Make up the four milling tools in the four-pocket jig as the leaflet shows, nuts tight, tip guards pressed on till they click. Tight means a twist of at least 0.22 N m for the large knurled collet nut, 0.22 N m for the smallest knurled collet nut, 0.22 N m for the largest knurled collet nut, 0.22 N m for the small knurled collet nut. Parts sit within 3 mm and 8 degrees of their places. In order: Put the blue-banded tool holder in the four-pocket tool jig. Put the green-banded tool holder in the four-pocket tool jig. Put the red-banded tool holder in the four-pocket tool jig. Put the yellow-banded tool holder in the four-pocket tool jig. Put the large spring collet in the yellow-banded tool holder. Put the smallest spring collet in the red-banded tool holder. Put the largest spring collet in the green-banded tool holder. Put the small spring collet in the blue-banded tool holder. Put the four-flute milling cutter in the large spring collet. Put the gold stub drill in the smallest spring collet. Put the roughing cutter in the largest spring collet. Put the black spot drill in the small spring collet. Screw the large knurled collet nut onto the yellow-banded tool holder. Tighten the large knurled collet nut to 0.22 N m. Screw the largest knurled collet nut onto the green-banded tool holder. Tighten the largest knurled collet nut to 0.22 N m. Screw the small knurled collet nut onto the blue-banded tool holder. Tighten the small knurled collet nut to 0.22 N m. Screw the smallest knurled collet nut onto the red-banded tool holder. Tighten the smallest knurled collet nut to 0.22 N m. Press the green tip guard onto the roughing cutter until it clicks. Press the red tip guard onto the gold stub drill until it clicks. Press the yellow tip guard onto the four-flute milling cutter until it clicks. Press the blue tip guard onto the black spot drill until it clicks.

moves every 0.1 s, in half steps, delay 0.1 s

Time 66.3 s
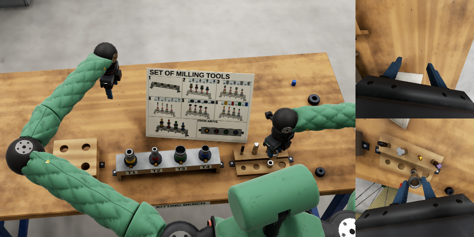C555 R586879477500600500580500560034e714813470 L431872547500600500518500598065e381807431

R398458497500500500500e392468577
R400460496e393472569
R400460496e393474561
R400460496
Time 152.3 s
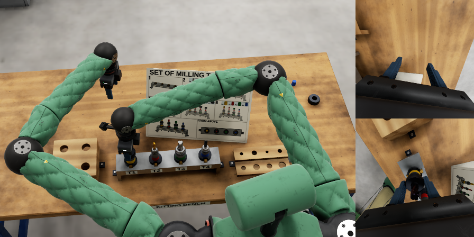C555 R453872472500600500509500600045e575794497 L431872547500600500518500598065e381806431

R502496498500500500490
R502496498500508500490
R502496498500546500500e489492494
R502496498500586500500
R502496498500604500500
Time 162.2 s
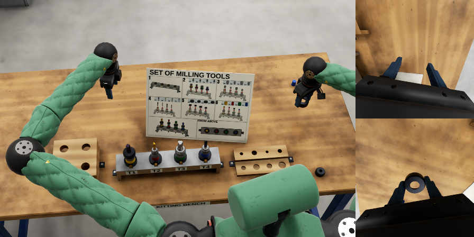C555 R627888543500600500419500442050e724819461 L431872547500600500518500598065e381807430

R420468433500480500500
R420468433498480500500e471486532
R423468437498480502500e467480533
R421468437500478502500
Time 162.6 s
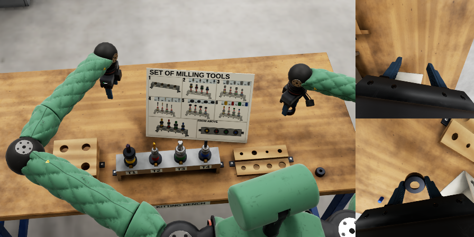C555 R609882528500600500429500430050e720816465 L431872547500600500518500598065e381807430

R419470438500478500500
R418468442500480500500
R416468442498480500500
R417470446498480500500e438482550
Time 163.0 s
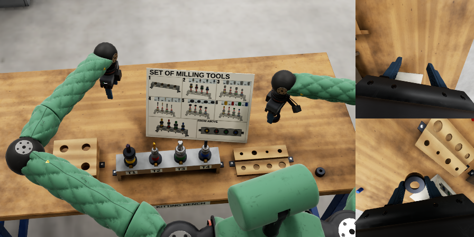C555 R591876515500600500441501419050e711812473 L431872547500600500518500598065e381807430

R415468447500480502500e434478549
R415468449500480502500e430478548
R414468451500478500500
R412468453500478500500
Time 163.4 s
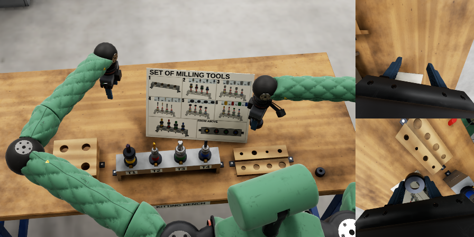C555 R571869504500600500455500411050e698806482 L431872547500600500518500598065e381807430

R412470455500480500500
R408470456498480502500e407482546
R407468460498480502500
R410468462500480500500
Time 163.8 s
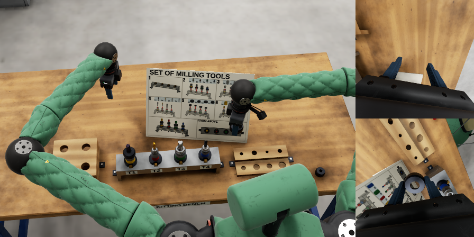C555 R551863495500600500470500405050e679801493 L431872547500600500518500598065e381807430

R410468464500480500500
R406468465500478502500e398486531
R408470464500480502500e399484525
R408468464500480502500e396486521
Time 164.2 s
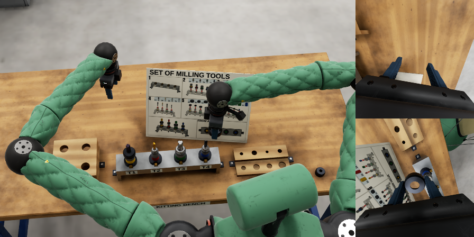C555 R530857487500600500485500401050e658796500 L431872547500600500518500598065e381807430

R408468462500478502500e393490518
R408474464500480500500e395496515
R413484467500482500500e401504512
R432506474500482502500e418514509
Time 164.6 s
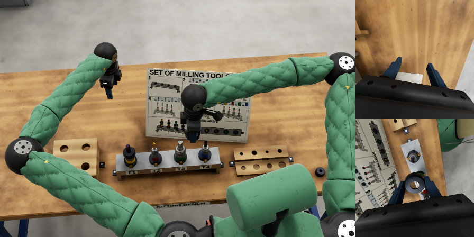C555 R509852479501600500501500400050e635792503 L431872547500600500518500598065e381807430

R456530482500486502500
R480538490500492502500
R497534494500496502500
R504518497
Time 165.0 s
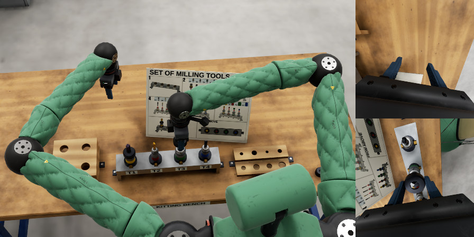C555 R500858476500600500510500400050e623795505 L431872547500600500518500598065e381807431

hold
hold
hold
R502498500
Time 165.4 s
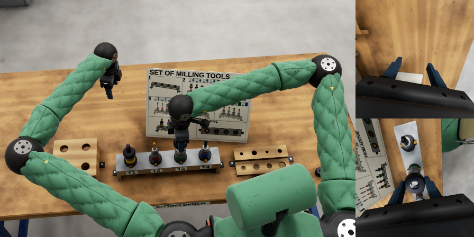C555 R500860476500600500510500400050e623797505 L431872547500600500518500598065e381807430

R502502500
R504504499
R504506499
R502506500
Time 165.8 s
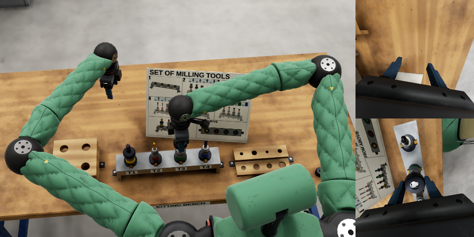C555 R500861476500600500510500400050e623797506 L431872547500600500518500598065e381807431

R502506498
R502506498
R502508498
R502508498
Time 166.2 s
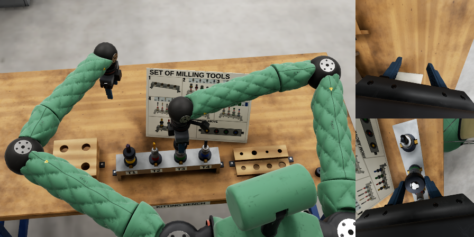C555 R500864477500600500510500400050e623798506 L431872547500600500518500598065e381807431

R502506498
R502506498
R504506497
R504506497
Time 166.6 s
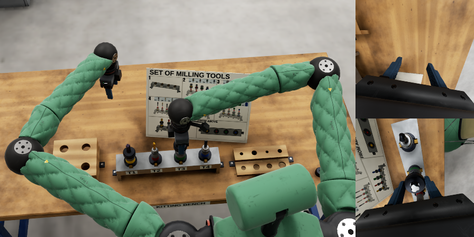C555 R500866476500600500510500400050e622800506 L431872547500600500518500598065e381807431

R502506498
R502508498
R502508498
R502506498
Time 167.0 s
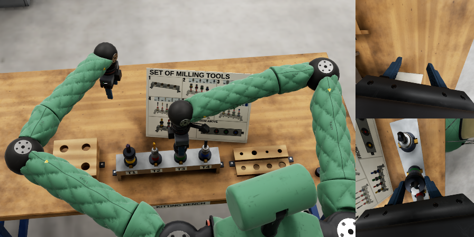C555 R500868476500600500510500400050e622801506 L431872547500600500518500598065e381807431

R502506498
R504508497
R504508497
R502506498
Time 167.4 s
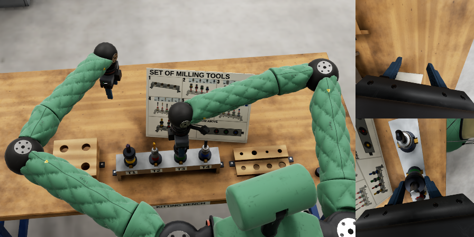C555 R500871476500600500510500400050e622803507 L431872547500600500518500598065e381807431

R502506498
R502506498
R502496498
hold
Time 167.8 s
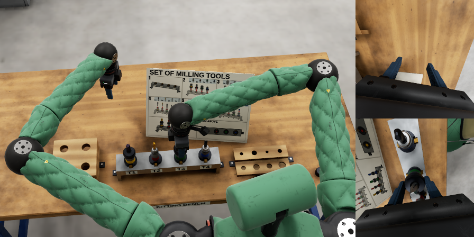C555 R500872476500600500510500400050e622803507 L431872547500600500518500598065e381806431

hold
hold
hold
hold
R502496498500546500500
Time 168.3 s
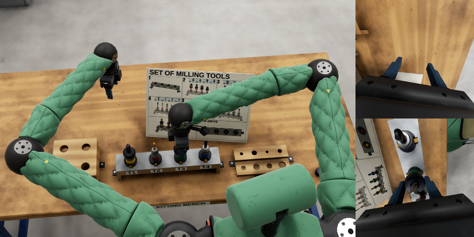C555 R500872476500600500510500400050e622803507 L431872547500600500518500598065e381807431

R502496498500592500500
R502496498500606500500e493484497
R502496498500606500500
R502496498500610500500e491480496
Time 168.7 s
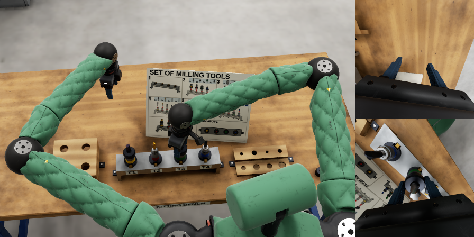C555 R500872476500600500447500415050e622800506 L431872547500600500518500598065e381807431

R502496498500606500500
R502496498500610500500e489478494
R502496498500610500500
R502496498500608500500e491478494
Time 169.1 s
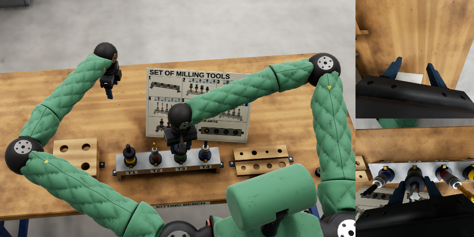C555 R500872476500600500402500481050e621794505 L431872547500600500518500598065e381807431

R502496498500608500500
R502496498500610500500e491476494
R502496498500610500500
R502496498500606500500e486472490
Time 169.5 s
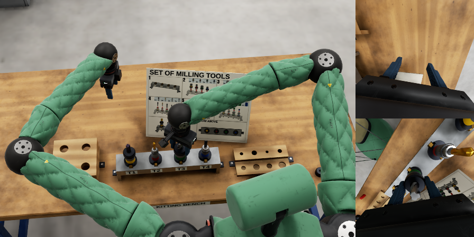C555 R500872476500600500420500560050e620787503 L431872547500600500518500598065e381807431

R502496498500608500500
R502498500500610500500
R502498500500608500500e481470487
R502498500500606500500
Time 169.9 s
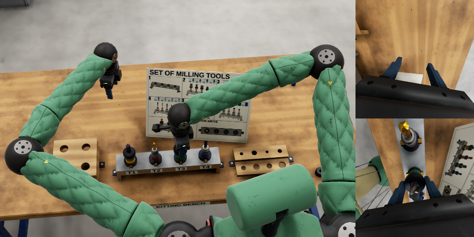C555 R500872476500600500491500600050e618779500 L431872547500600500518500598065e381807431

R502498500500606500500
R502498500500610500500e478462482
R502498500500608500500
R502498500500606500500
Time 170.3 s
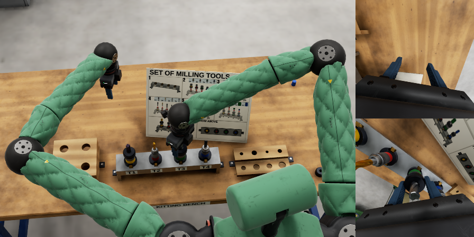C555 R500872476500600500567500574050e616769495 L431872547500600500518500598065e381807431

R502498500500608500500
R502498500500610500500e471456473
R502498500500610500500
R502498500502608498500
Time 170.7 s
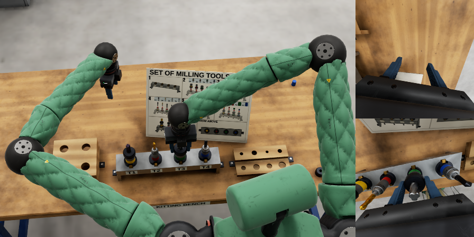C555 R500872476500600499600500500050e612758489 L431872547500600500518500598065e381807431

R502498500502606498500
R504498499502608500500
R504498499500602500510
R502498500500562500509
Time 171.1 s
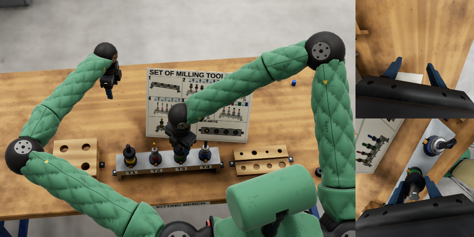C555 R500872476500600500568500427050e605745480 L431872547500600500518500598065e381807431

R502498500502520500500
hold
R504496497500492498500
R503496495500452500500
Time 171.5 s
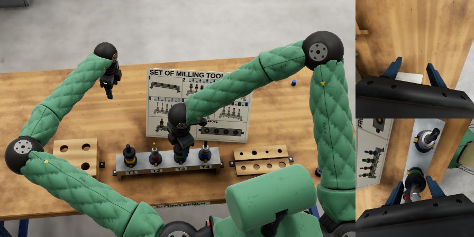C555 R500872477500600500555500416059e602741476 L431872547500600500518500598065e381807431

R501498496500412500500
R502498498500396500500
R502498500500394500500e523566549
R502498498500390500500
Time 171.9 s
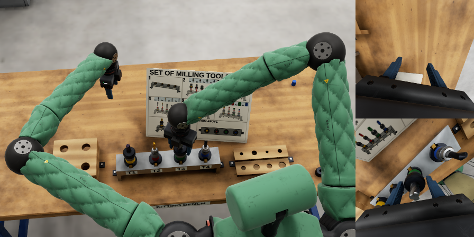C555 R500872477500600500594500466059e608750484 L431872547500600500518500598065e381806431

R502496498500390500500
R502498498500392500500
R504498497500394502500e514562534
R504498497500392502500
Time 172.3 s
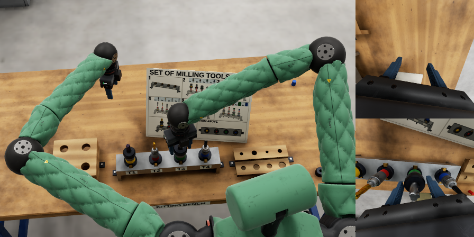C555 R500872477500600500588500547059e613762492 L431872547500600500518500598065e381807431

R502498498500390500500
R502498498500390500500e505558528
R502498498500390500500
R502498498500392500500
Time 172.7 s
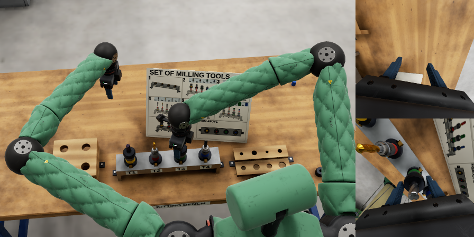C555 R500872477500600500524500597059e617773497 L431872547500600500518500598065e381807431

R502498498500392500500e504552520
R502496498500394502500
R502498498500392502500
R502498498500392500500e499542514
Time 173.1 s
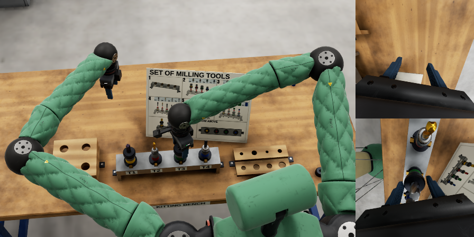C555 R500872476500600500445500583059e619783501 L431872547500600500518500598065e381807431

R502498498500392500500
R502496498500392500500
R504498497500390500500e500544512
R502498498500392500500
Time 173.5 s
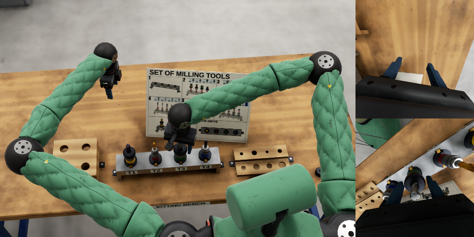C555 R500872476500600500401500514059e621791504 L431872547500600500518500598065e381807431

R502498498500394500500
R502498498500394500500e498534509
R502498498500392500500
R502496498502392500500
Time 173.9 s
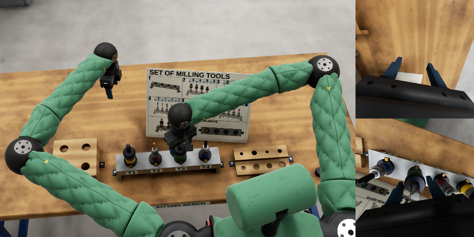C555 R500872476500600500422500437059e621797506 L431872547500600500518500598065e381807431

R502498498500390502500e497534507
R502498498500392500500
R502498498500398500500
R502498498500438500500
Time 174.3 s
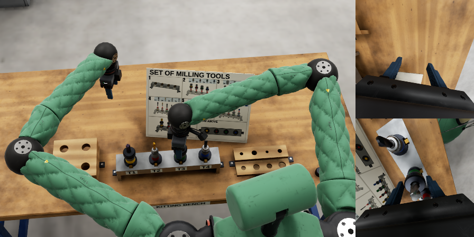C555 R500872476500600500493500400059e622803507 L431872547500600500518500598065e381806431

R502496500502478500500
hold
R502496498500502500460
R504496497500502500460
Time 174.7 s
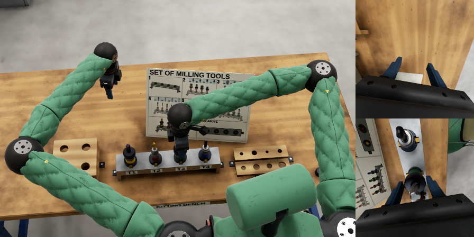C555 R500872476500600500512500401059e621805507 L431872547500600500518500598065e381806431

R504498497500500500460
R502498498500500502460
R502498498500500500490
R502498498500500500490
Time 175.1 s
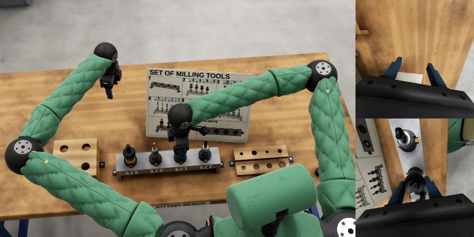C555 R500872476500600500512500401050e622805507 L431872547500600500518500598065e381806431

R502498498500500500490
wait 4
R502498498500546500500e494496499
R502498498500592500500
R502498498500606500500e493486497
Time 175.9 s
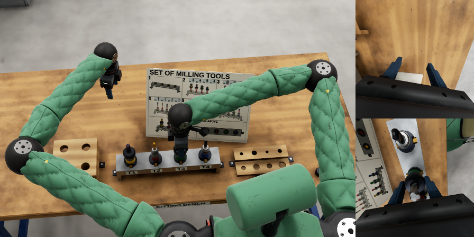C555 R500872476500600500498500400050e621803507 L431872547500600500518500598065e381807431

R502498500500606502500
R502498500500610502500e497482496
R502498500500610500500
R502498500500608500500
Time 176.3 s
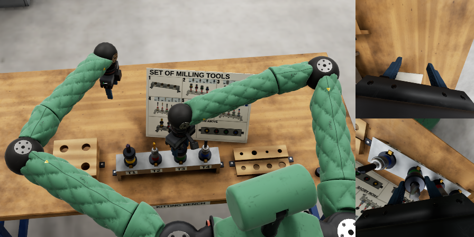C555 R500872476500600500425500434050e621798506 L431872547500600500518500598065e381807431

R502498500500608500500e493480495
R502498500500610500500
R502498500502610500500
R502498500502608500500e488472492
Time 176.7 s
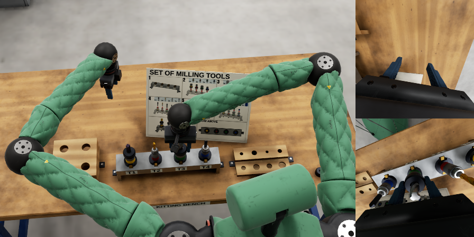C555 R500872476500600499401500512050e620792504 L431872547500600500518500598065e381807431

R502498500500608500500
R504498499500608500500
R504498499502608500500e488472490
R504498499502608500500
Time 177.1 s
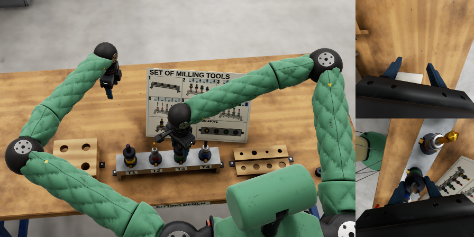C555 R500872476500600500441500581050e620785502 L431872547500600500518500598065e381807431

R504498499500610500500e485466486
R504498499500608500500
R504498497500608500500
R504498497500608498500
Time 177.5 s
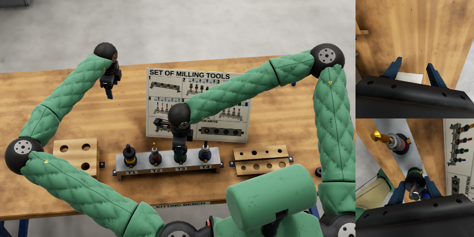C555 R500872476499600500521500598050e618776499 L431872547500600500518500598065e381807431

R504498497500606498500e476460482
R504498497500606500500
R504498497500610500500
R504498497500608500500e471460475
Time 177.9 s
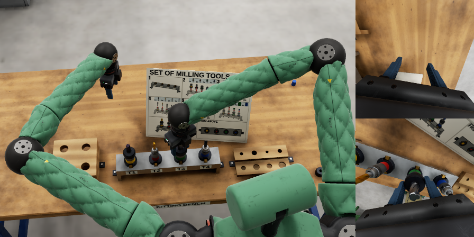C555 R500872476500600500586500550050e615765494 L431872547500600500518500598065e381806431

R502498498500608500500
R502498498500608498500
R502498498500608498500
R502498498500610498500
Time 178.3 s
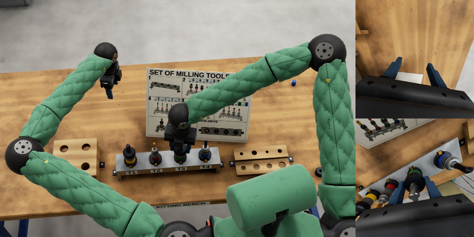C555 R500872476499600500596501471050e610754487 L431872547500600500518500598065e381807431

R502498498500600498510e456454459
R502498498502564498509
R502498498502520498500
R502498500500502500500
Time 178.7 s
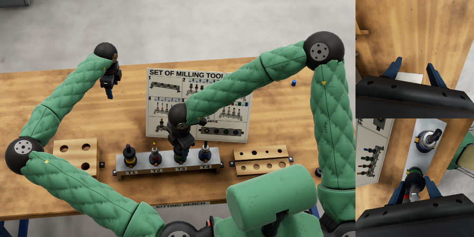C555 R500872476500600500555500417058e603742477 L431872547500600500518500598065e381807431

R504496499500492500500
R504496497500454500500
R503496495500412500500
R502498498500396500500
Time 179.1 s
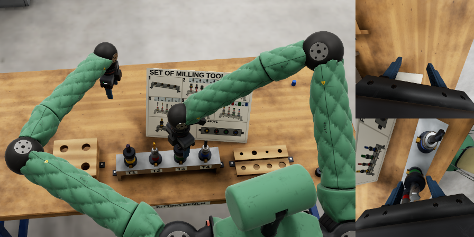C555 R500872476500600500566500425059e604744479 L431872547500600500518500598065e381807431

R502498500500394500500
R502498500500390500500
R502498498500390500500
R501498496500390502500
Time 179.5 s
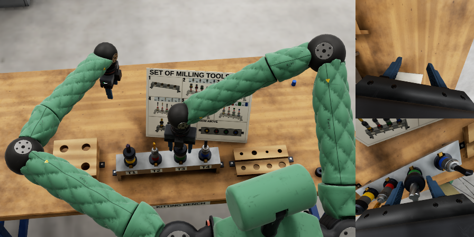C555 R500872477500600500600500497059e611758489 L431872547500600500518500598065e381807431

R502496498500390502500e514560532
R502496498500394500500
R502498498500392500500
R502498498500390500500
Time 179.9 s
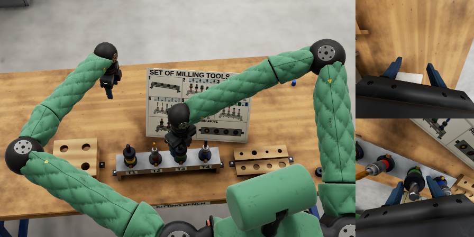C555 R500872476500600500570500572059e616769495 L431872547500600500518500598065e381807431

R502498500500390500500e506552523
R502498498500392500500
R501498496500392502500
R504498497500394500500e503548518
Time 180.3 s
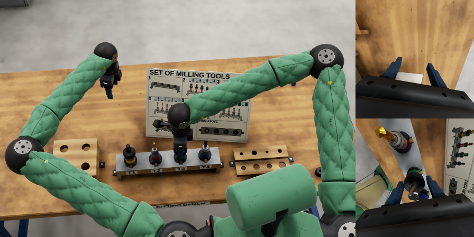C555 R500872476500600500493500600059e618779500 L431872547500600500518500598065e381806431

R502496500500392500500
R502498498500392500500e501544514
R502498498500392500500
R502498498500392500500
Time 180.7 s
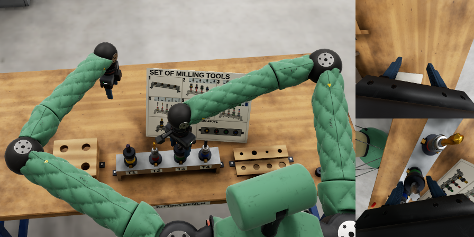C555 R500872476500600500422500562059e620788503 L431872547500600500518500598065e381806431

R504498497500390500500e500538510
R502498498500392500500
R502496498500394500500
R502498498500392500500e498536509
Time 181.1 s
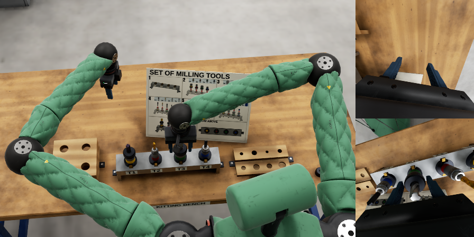C555 R500872476500600500401500484059e621795505 L431872547500600500518500598065e381807431

R502498500500390500500
R502498498500392500500
R502498498500392500500e497532507
R502496498500394500500
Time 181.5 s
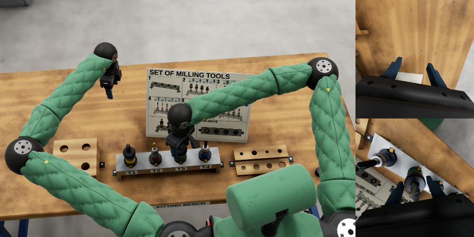C555 R500872476500600500446500416059e621802506 L431872547500600500518500598065e381807431

R502496498500398500500
R502498498500436500500
hold
hold
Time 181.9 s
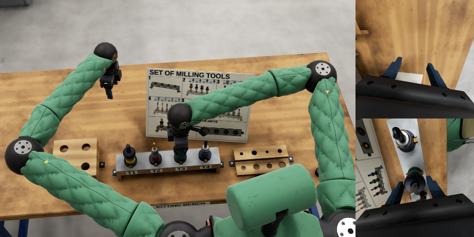C555 R500872476500600500511500401059e622806507 L431872547500600500518500598065e381807431

R504498497500500502460
R504498497500500502460e498502500
R502496498500500500460
R502496498500500500490
